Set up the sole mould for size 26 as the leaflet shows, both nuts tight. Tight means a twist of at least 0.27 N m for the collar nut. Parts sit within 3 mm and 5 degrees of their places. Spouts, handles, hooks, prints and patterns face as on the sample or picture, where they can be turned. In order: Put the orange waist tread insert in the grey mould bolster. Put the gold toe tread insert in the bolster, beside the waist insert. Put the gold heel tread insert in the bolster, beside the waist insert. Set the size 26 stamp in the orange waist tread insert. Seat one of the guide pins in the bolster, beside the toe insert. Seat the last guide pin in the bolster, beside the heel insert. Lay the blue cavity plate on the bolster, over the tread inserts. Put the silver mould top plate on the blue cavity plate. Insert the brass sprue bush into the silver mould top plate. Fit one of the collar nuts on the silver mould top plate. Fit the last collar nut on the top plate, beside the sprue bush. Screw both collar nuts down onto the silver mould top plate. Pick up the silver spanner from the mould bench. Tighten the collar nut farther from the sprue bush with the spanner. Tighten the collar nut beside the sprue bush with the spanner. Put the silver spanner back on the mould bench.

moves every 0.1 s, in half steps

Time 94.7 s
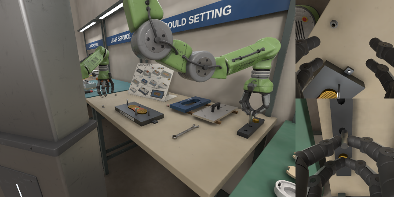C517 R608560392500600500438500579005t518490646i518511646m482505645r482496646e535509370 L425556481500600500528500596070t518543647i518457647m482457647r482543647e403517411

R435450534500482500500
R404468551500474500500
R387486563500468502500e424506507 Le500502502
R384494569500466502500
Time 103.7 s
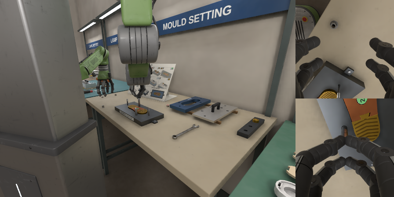C517 R479559464500600500407500463000t519495647i518507647m482507647r482495647e486515390 L424556482500600500528500596070t518543647i518457647m482457647r482543647e403518411

R500514496t500507497i500489495m500489495r500511495
R499518494t500517491i500475486m500476486r500525485
R502520496t500522487i500469480m500469480r500532479
R502520496t500519490i500472484m500473484r500528483
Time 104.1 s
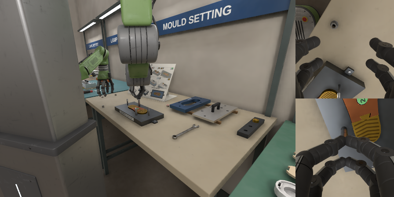C517 R479560464500600500407500463000t519496646i518507646m482506646r482496646e486516389 L424556481501600500528500596070t518543647i518457647m482457647r482543647e403518411

R502520496t500515493i500478488m500479489r500522488
R502520496t500510495i500484492m500485493r500516492
R500520496t500506497i500490496m500491496r500510496
R500524496t500505498i500491497m500491497
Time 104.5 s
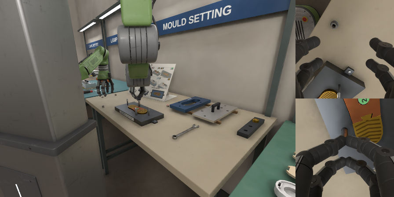C517 R479562464500600500407500463000t519496646i518507646m482507646r482496647e486517389 L424556481501600500528500596070t518543647i518457647m482457647r482543647e403518411

R502528496r500510496
hold
R501528494
hold
hold
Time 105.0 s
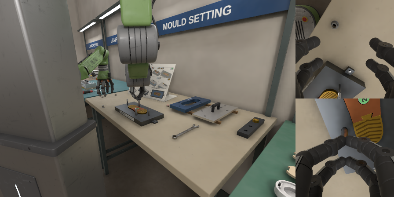C517 R479562464501600500407501463000t519496645i518507646m482507647r482495647e486517390 L424556481501600500528500596070t518543647i518457647m482457647r482543647e403518412

R501518494
R501506494
R501494494
R500484496
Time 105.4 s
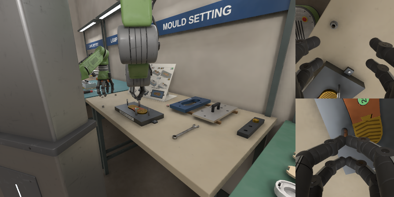C517 R479562464500600499407500463000t519495646i518507647m482507647r482495647e486516389 L424557482500600500528500596070t518543647i518457647m482457647r482543647e403518412

R500484496t500506498i500490496
Rt500508497i500489495m500489495r500511495
Rt500509496i500488494m500487494r500513494
Ri500487494
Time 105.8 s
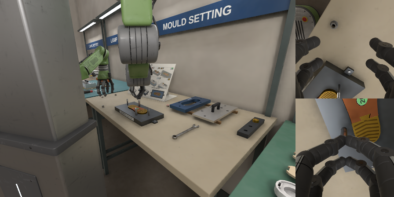C517 R479560464500600500407500463000t519496647i518507647m482507647r482495647e486516389 L424556481501600500528500596070t518543647i518457647m482457647r482543647e403518411

Rt500509495i500486493m500486493r500514493
Rt500510495i500485493m500485493r500515492
Rt500512494i500482491m500483491r500517490
R502496498t500506497i500489495m500489495r500511495 L498498500
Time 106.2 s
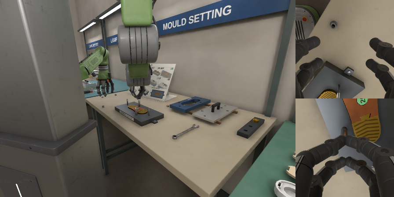C517 R479560464500600500407500463000t519496646i518507647m482507647r482496647e486516389 L424556482500600500528500596070t518543647i518457647m482457647r482543647e403518411

R506480497500502500500t500489503i500507502m500507502r500493502 L491496511
R516464499500506500500t500456507i500542506m500542506r500456506e501494506 L483494528e500484524
R544466500500518500500t500435501i500564501m500564501r500441503 L472492545
R574478501498532500500i500558496m500558496r500440496 L467490555
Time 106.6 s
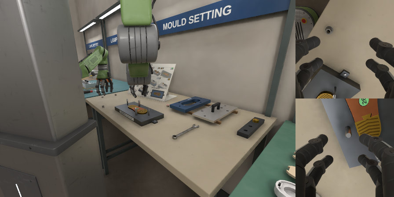C517 R483554464500600501405500468072t519454654i518542653m482542653r482461654e487515390 L421556487500600500528500596070t518543647i518457647m482457647r482543647e403515416

R599494503498544500500t500470493i500533493m500533493r500464493e531484505 L465492558e499492530
R615504503500550500500t500488496 L469496551
R623514501500554500500r500495498 L475504538
R625516500500556498500m500501499 L484510526
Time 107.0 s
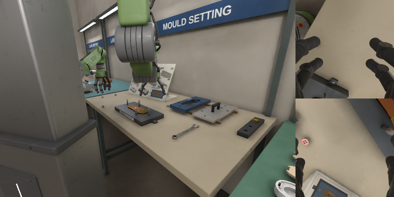C517 R505555465499600500400499502126t519424647i518574647m482575647r482426647e495513391 L415555498501600499528500596070t518543647i518457647m482457647r482543647e402513425

R625514500500556498500t500501500i500499500m500499500r500501500 L493508511502500502500
R627514502500554498500t500502500i500499500m500499500r500501500
R627514502502556498500
R625514502502556498500
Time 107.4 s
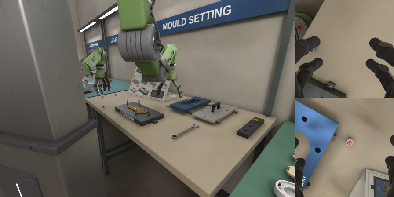C517 R532559465499600499409499541126t519426647i518574647m482574647r482426647e505514395 L414556500500600500528500596070t518543647i518457647m482457647r482543647e402513426

R619514501500552498500
R613514501500550498500
R597514501502544498500
R580514500502536498500
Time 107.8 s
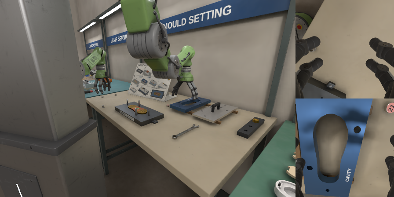C517 R555562466499600499430500571126t519426646i518574647m482574647r482426647e516511400 L414556500500600500528500596070t518543647i518457647m482457647r482543647e402513426

R556516501502524498500
R536516501502516498500
R516510499
R504502500500504500500
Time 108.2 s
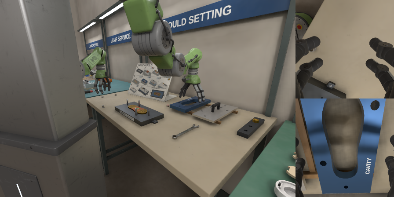C517 R564565466500600500439500580126t519426646i518574647m482574647r482426647e521509402 L414556500500600500528500596070t518543647i518457647m482457647r482543647e402513426

hold
hold
hold
hold
R498498496 L500498496
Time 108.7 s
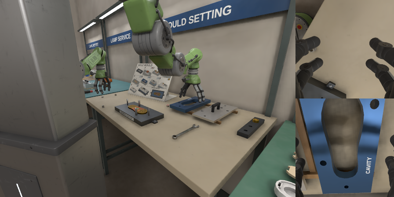C517 R564565466499600500440500580126t519426646i518574647m482574647r482426647e521509402 L414556500500600500528500596070t518543647i518457647m482457647r482543647e402513426

R496498496
hold
hold
hold
R500514498502498498500
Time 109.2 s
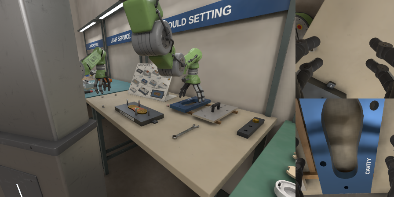C517 R564565466499600500440500580126t519426646i518574647m482574647r482426647e521509402 L414556500500600500528500596070t518543647i518457647m482457647r482543647e402513425

R500532498
R498540498
R500532500
R500520498
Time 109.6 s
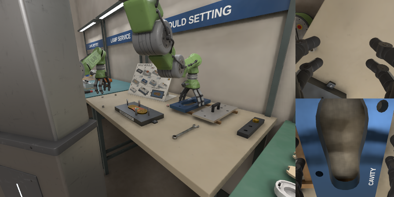C517 R564573466500600500439500580126t519426646i518574647m482574647r482426647e520511402 L414556500500600500528500596070t518543647i518457647m482457647r482543647e402513425

hold
hold
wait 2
R498498496
Rt500503500i500497500m500497500r500502500
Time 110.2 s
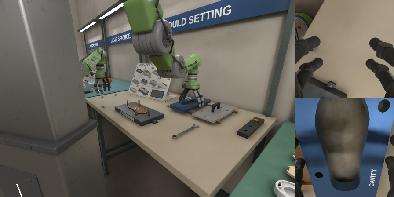C517 R564573466500600500439500580126t519426646i518574647m482574647r482426647e520511402 L414556500500600500528500596070t518543647i518457647m482457647r482543647e402513425

Rt500505500i500495500m500495500r500505500
Rt500505500i500495500m500495500
Rt500504500i500496500m500496500r500504500
Rt500503500i500496500m500496500r500504500
Rt500503500i500496500m500496500r500504500
Rt500503502i500493502m500493502r500506502
Rt500515504i500475504m500475504r500524504
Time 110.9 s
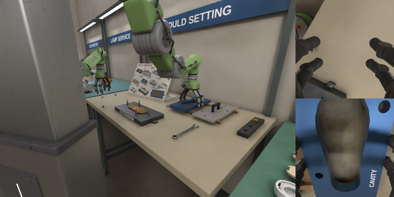C517 R564574466500600500439500580117t519433647i518566647m482566647r482433647e520511401 L414556500500600500528500596070t518543647i518457647m482457647r482543647e402513425

Rt500528503i500458502m500458502r500542502
Rt500532502i500453500m500453500r500548500
hold
hold
R498484498
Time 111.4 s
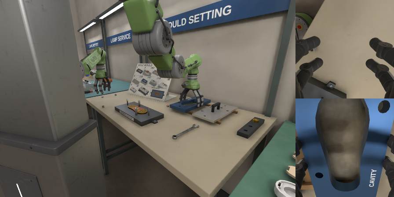C517 R564573466500600500439500580113t519435648i518564647m482565647r482435648e520511401 L414556500500600500528500596070t518543647i518457647m482457647r482543647e402513425

R496468496500498500500
R482448496500490498500
R463434491502480498500
R436440484502468500500
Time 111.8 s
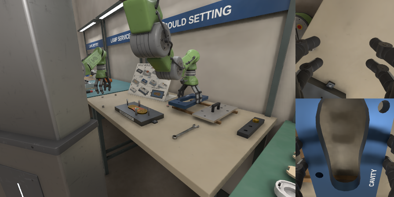C517 R559566464500600500432500573113t519435648i518564647m482564647r482435648e518512400 L414557500500600500528500596070t518543647i518457647m482457647r482543647e402513425

R418444480500460500500
R410456478500454500500
R410468480500452500500
R410478478500452500500
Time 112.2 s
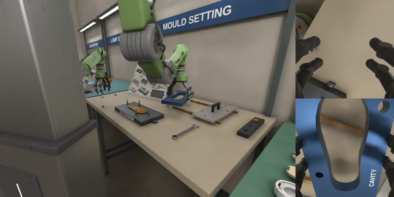C517 R541560460500600500412500548113t519435648i518564647m482565647r482435648e508515393 L414556500500600500528500596070t518543647i518457647m482457647r482543647e402513425

R410478478500454500500
R410478478500454500500
R410478478500454500500
R410478478500454500500
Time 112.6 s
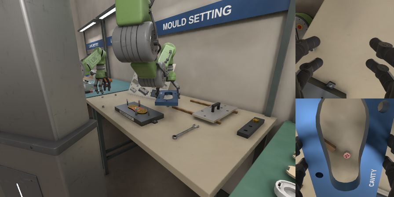C517 R523557456501600500401501517113t519435648i518564647m482565647r482435648e500517386 L414556500500600500528500596070t518543647i518457647m482457647r482543647e402513425

R408478479500454502500
R410478478500452502500
R409478476500452502500
R411478476500454500500
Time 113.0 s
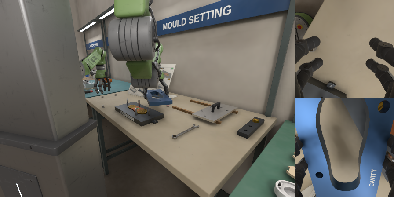C517 R504555451500600500401500483113t519435648i518564647m482565647r482435648e493516379 L414557500500600500528500596070t518543647i518457647m482457647r482543647e402513425

R409480476500454500500
R410482478500454502500
R414484478500456502500
R422492479500460502500
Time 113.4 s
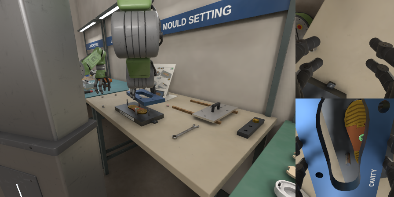C517 R486553447501600500412501453113t519435648i518564647m482565647r482435648e489515374 L414556500500600500528500596070t518543647i518457647m482457647r482543647e402513425

R434500482500466502500
R455512486500476502500
R475518492500486502500
R489512495
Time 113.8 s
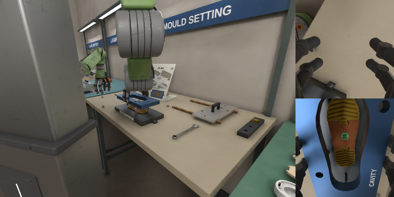C517 R478557445500600500421500439113t519435648i518564647m482565647r482435648e487517372 L414557500500600500528500596070t518543647i518457647m482457647r482543647e402513425

hold
R500492498502500500500
hold
hold
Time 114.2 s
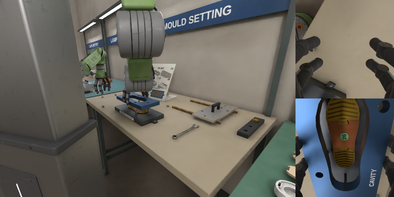C517 R478558445500600500421500439113t519435648i518564647m482565647r482435648e487517371 L414557500500600500528500596070t518543647i518457647m482457647r482543647e402513425

R502496498 L500498496
R504502498502502502500
hold
hold
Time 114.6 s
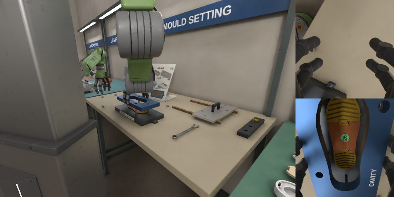C517 R478559445499600501420500440113t519435648i518564647m482565647r482435648e488519371 L414557500500600500528500596070t518543647i518457647m482457647r482543647e402513425

hold
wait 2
R500494496
hold
hold
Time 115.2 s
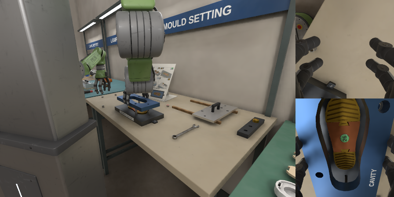C517 R478559445499600501420500440113t519435648i518564647m482565647r482435648e488519370 L414557500500600500528500596070t518543647i518457647m482457647r482543647e402513425

hold
R500500498
R500508498500500498500
R500506498t500529502i500453499m500452499
hold
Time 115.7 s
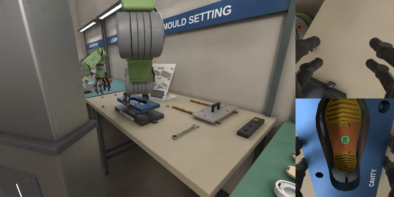C517 R478561445500600501420501440113t519435648i518564647m482565647r482435648e488519370 L414557500500600500528500596070t518543647i518457647m482457647r482543647e402513425

hold
hold
R500504498
R500518498
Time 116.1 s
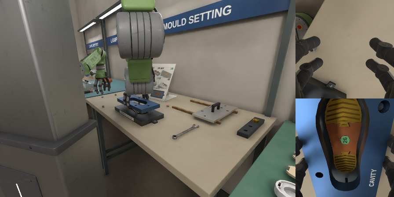C517 R478562445500600501420501440113t519435648i518564647m482564647r482435648e488520370 L414557500500600500528500596070t518543647i518457647m482457647r482543647e402513425

R500526498
R500524498
R500522496
R500518496
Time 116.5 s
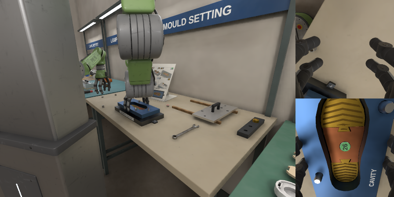C517 R478569445500600501420500440113t519435648i518564647m482564647r482435648e488523369 L414557500500600500528500596070t518543647i518457647m482457647r482543647e402513425

R500506498
hold
hold
R500502496t500515502i500476503m500476503r500524503
Rt500501500i500500501m500500501r500500501
